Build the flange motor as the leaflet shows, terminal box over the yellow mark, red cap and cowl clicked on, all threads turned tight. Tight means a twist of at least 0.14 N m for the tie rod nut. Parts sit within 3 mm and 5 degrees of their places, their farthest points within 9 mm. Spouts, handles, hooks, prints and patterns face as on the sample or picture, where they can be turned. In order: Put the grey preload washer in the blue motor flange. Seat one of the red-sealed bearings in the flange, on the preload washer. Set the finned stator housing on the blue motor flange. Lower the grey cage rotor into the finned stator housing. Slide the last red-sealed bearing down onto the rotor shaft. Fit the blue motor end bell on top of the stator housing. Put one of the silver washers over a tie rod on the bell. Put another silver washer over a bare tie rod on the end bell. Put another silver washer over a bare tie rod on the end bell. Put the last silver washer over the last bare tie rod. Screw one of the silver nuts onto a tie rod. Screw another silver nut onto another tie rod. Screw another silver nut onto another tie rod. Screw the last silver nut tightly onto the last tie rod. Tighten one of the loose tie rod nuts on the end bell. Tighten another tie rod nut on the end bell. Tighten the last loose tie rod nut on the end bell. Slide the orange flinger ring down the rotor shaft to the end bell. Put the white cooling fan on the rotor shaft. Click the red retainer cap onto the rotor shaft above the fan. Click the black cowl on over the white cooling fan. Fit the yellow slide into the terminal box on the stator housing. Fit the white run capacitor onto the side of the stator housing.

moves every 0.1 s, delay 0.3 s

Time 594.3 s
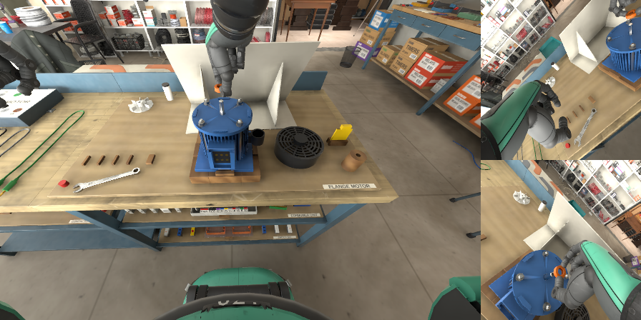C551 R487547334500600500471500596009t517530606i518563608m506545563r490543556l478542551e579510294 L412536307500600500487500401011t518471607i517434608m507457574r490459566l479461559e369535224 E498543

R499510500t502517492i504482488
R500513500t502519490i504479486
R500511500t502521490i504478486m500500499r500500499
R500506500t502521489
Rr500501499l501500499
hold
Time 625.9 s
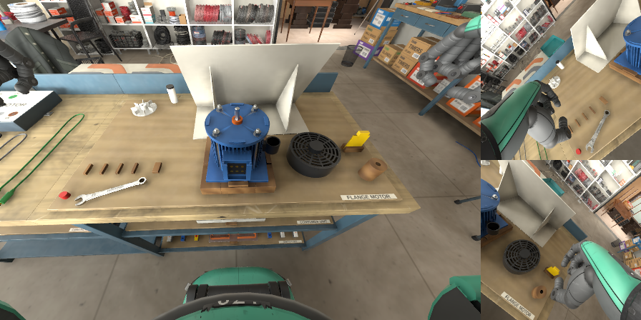C552 R577536313501600500479500598011t517528606i517566608m506543574r490540566l479539560e627532231 L412536306501600499487499401011t518471607i517434608m507457574r490459566l479461559e370535223 E498543

hold
hold
hold
hold
L499503505500499500500t500501500
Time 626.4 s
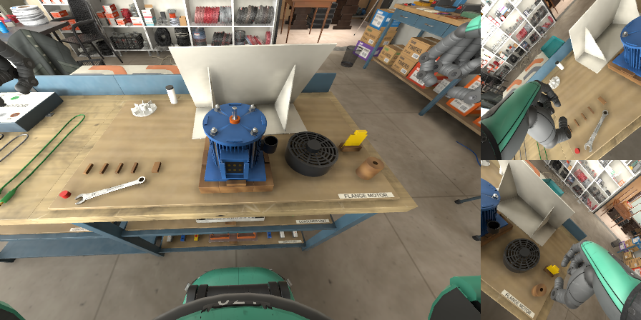C552 R577536313500600500479500598011t517528606i517566608m506543574r490540566l479539560e627532231 L412536306500600500487500401011t518471607i517434608m507457574r490459566l479461559e369535224 E498543

L497506511500497499500t499505500i499496500
L496510519500494499500
L495513526501492499500
L494518536501489498500
L493523543501487497500
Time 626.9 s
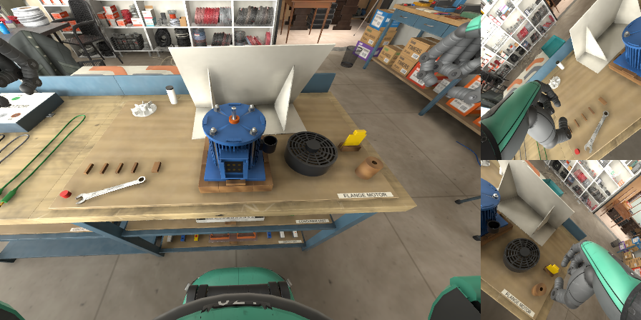C551 R577536313500600500479500598011t517528606i517566608m506543574r490540566l479539560e626532231 L412537308501600500489500401013t517473607i517433608m507457574r490459566l479461559e369534225 E498543

L492525547501486497500
L491525547502486498500i500500499
L492525547502486498500
L492525547502486498500e508484529
L492525548502485498500e510482531
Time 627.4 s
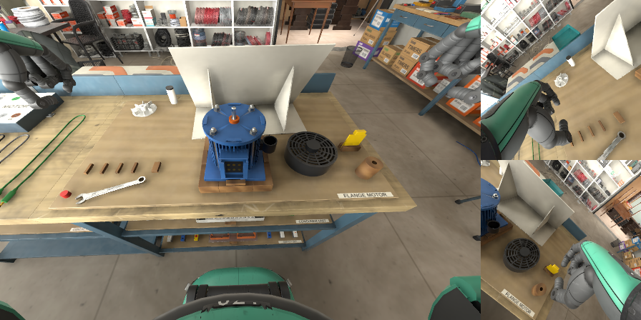C551 R577536313500600500479500598011t517528606i517566608m506543574r490540566l479539560e626532231 L408548330505600501511500401018t517476607i517430608m507457574r490459566l479461559e370527235 E498543

L491524548502485498500
L491526547502485498500
L491526548502485498500
L491525548502486497500
L492524548502486497500
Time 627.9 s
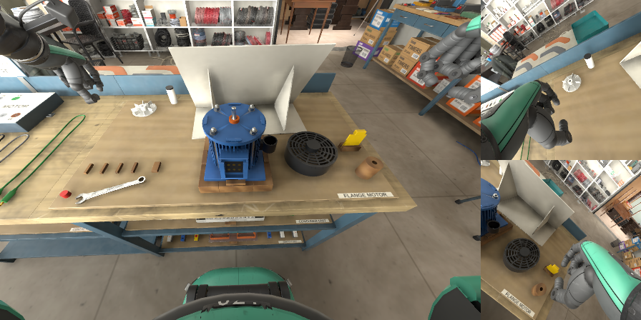C551 R577536313500600500479500598011t517528606i517566608m506543574r490540566l479539560e626532231 L404560353508600504533501406018t517476607i517430607m507457574r490459566l479461559e374520249 E498543

L492524548502485498500e529501542
L492524547502485498500e534504543
L492523545502486498500
L493522541502488498500
L495521531502490499500
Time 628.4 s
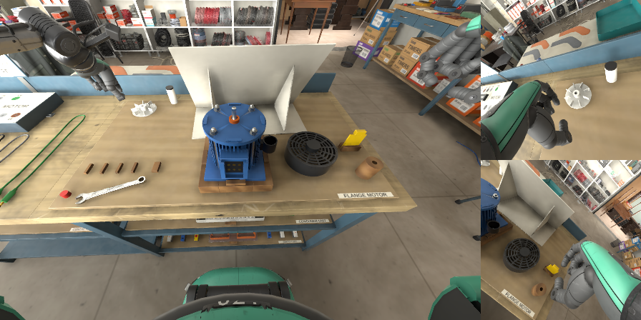C551 R577536313500600500479500598011t517528606i517566608m506543574r490540566l479539560e626532231 L400574378511599508556500417018t517476607i517430607m507457574r490459566l479461559e386519270 E498543

L497519521501493500500
L498516511501496500500
L499512504
L499507500
hold
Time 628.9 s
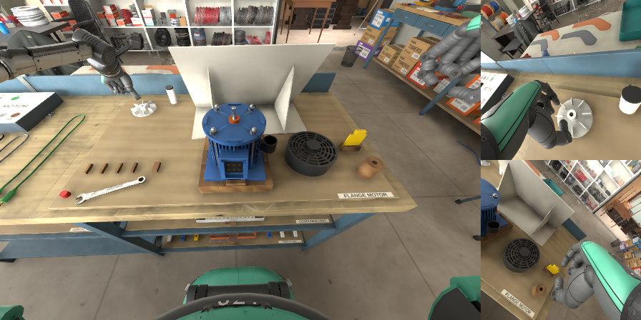C551 R577536313500600500479500598011t517528606i517566608m506543574r490540566l479539560e626532231 L396585396512599511571499430018t517476607i517430607m507457574r490459566l479461559e403527287 E498543

hold
hold
L500503500
L500507501500501500500
L500513502
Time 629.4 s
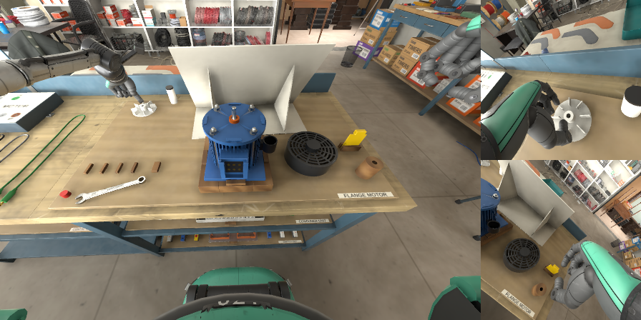C551 R577536313500600500479500598011t517528606i517566608m506543574r490540566l479539560e626532231 L396589397512599512572500431018t517476607i517430607m507457574r490459566l479461559e405529289 E498543

L500517502500501500500
L500519502
L500518501
L500514500
L499510499
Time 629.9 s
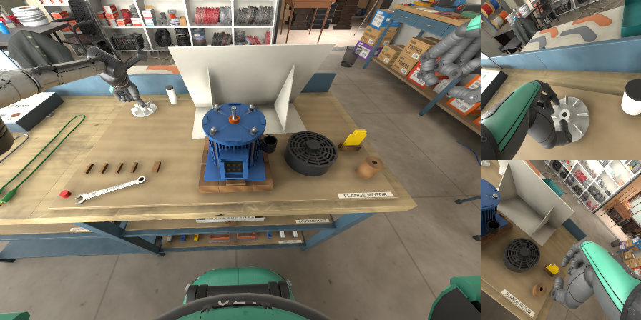C551 R577536313500600500479500598011t517528606i517566608m506543574r490540566l479539560e626532231 L396595398512599512571500430018t517476607i517430607m507457574r490459566l479461559e406532290 E498543

L500505500
hold
hold
hold
hold
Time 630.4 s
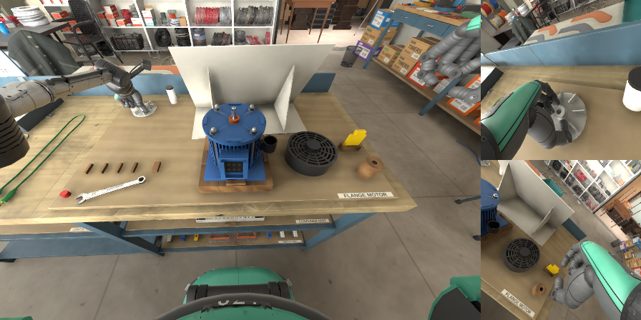C551 R577536313500600500479500598011t517528606i517566608m506543574r490540566l479539560e626532231 L396601398512599512571500430018t517476607i517430607m507457574r490459566l479461559e408536290 E498543

Lt500497499i500502500
Lt501495500i501505501
Li501505500
Li500505500
Lt500498500i500505500
Li501505500
Lt499501499i500501499
Lt500498498i501503498m500500498r500500499l500500499
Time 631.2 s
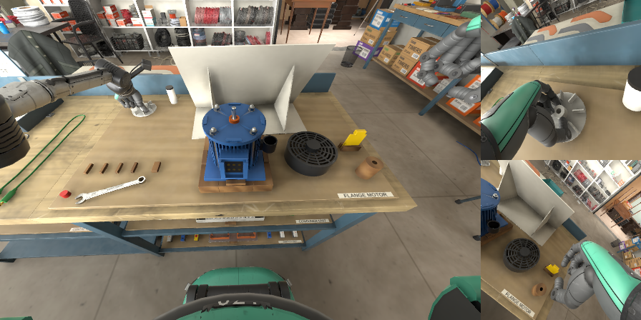C551 R577536313500600500479500598011t517528606i517566608m506543574r490540566l479539560e626532231 L396601398512599512571500430010t518471607i518436608m507457574r490459566l479461559e408536290 E498543

Lt501494497i501505496m500500497r500500497l501500497
Li501506497m500500497
Lt501493498i501508497m500500497r500500497l501499497
Lm500500497r500500497
Lm500500497l500500498
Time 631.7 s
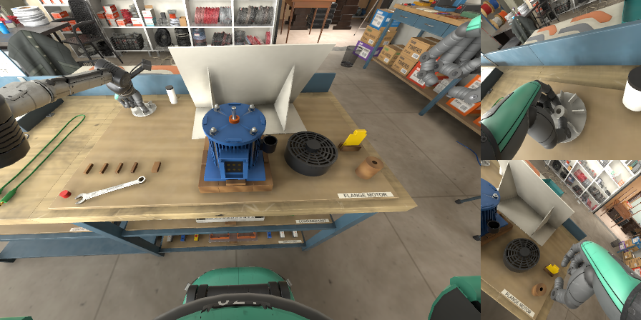C551 R577536313500600500479500598011t517528606i517566608m506543574r490540566l479539560e626532231 L396601398512599512571500430008t518471606i518437607m507457572r490460564l479461557e408536290 E498543

Lt500493497m500500497r500499497l500500498
hold
L499499499t500491496i502511495m500500497r500499497l500499498
L499495499t501484492i503517491r500499498
L500489499t502479488i505521486m500499498
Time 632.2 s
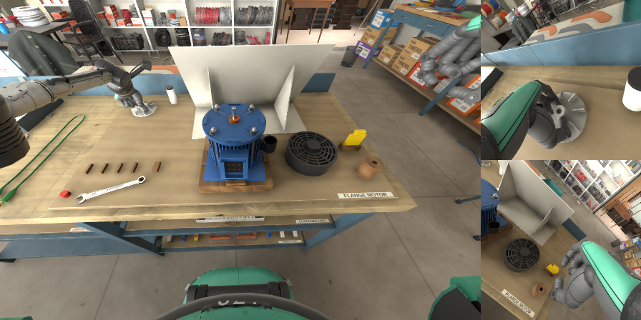C551 R577536313500600500479500598011t517528606i517566608m506543574r490540566l479539560e626532231 L396601398512599512571500430008t518470607i518437608m507456567r490459559l479460554e408536290 E498543

L502482497500501500500t502478488i502521485m500499498r500499499l500499499e494486496
L505478494500502500500t503477487i500523485r500499499
L512478486500505500500i504523485l500499499
L519482476500508500500r500499499
L526481468500511499500
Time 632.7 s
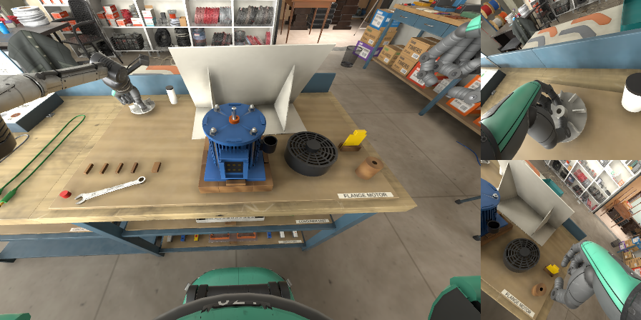C551 R577536313500600500479500598011t517528606i517566608m506543574r490540566l479539560e626532231 L396596397512599512570500429008t518470607i518438608m507456564r490458557l478459552e406534289 E498543

L531480463500512499500
L533479461500513500500e473485471
L533479461499514500500e478485473
L533480461499514500500
L534479461499514499500
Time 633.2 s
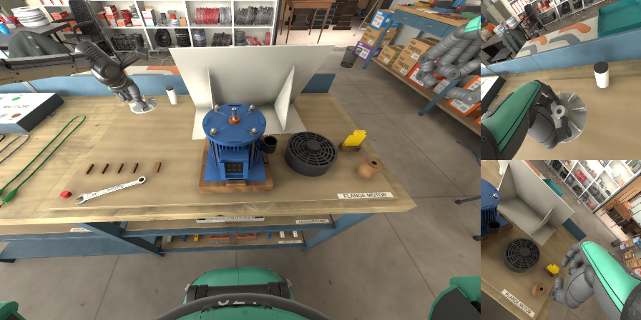C551 R577536313500600500479500598011t517528606i517566608m506543574r490540566l479539560e626532231 L409586383514598511558501418008t519470607i518438609m507455563r490457556l478458551e392524278 E498543

L533480460499514499500
L533479460499514500500
L534479461499514500500e490495481
L535479462499514500500e493494485
L537478465499514499500e495496489
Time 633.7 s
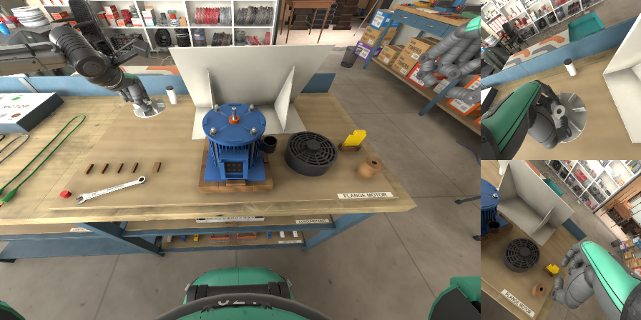C551 R577536313500600500479500598011t517528606i517566608m506543574r490540566l479539560e626532231 L428574360516599506534501406008t519470607i518438609m507455563r490457556l478458551e381519263 E498543

L539477467499514499500e498493493
L541478471499515500500e502490499
L543476475500515500500
L545475479500514500500
L546476481499514500500
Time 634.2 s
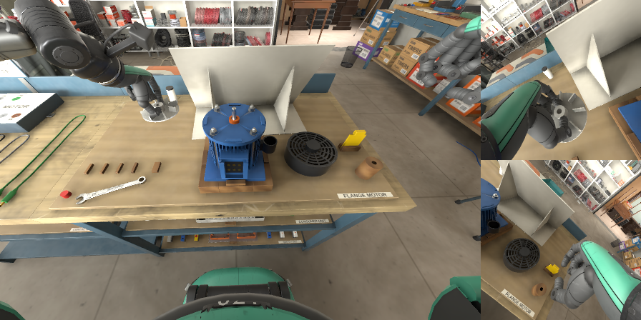C551 R577536313500600500479500598011t517528606i517566608m506543574r490540566l479539560e626532231 L446564343517599502512500401008t519470607i518438609m507455563r490457556l478458551e379517258 E498543

L547476484499514500500e517481516
L547476487500513499500e520480517
L547475488500513499500e522482518
L546476488500513500500e524483518
L541479489500512500500e522485515
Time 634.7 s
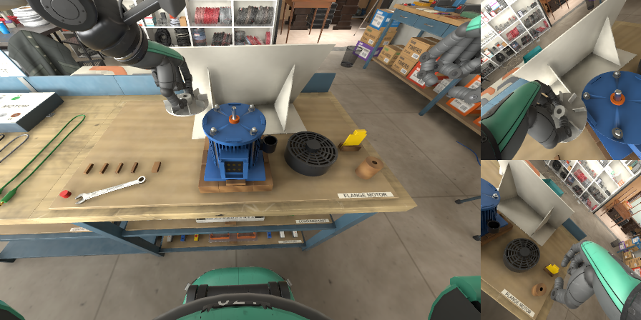C551 R577536313500600500479500598011t517528606i517566608m506543574r490540566l479539560e626532231 L470552333516599498486500401008t519470607i518438609m507455563r490457556l478458551e384509263 E498543

L534483491500510499500e519488512
L524492494500507499500
L515501496500504499500
L507508498500502500500
L503509499t500477486i505523484
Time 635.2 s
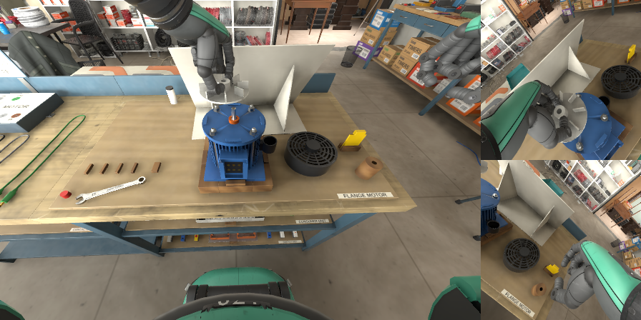C551 R577536313500600500479500598011t517528606i517566608m506543574r490540566l479539560e626532231 L491541328516599495466500406008t519470607i518438609m507455563r490457556l478458551e396500271 E498543

L501506500
L500502500
hold
hold
L499504500500501499500
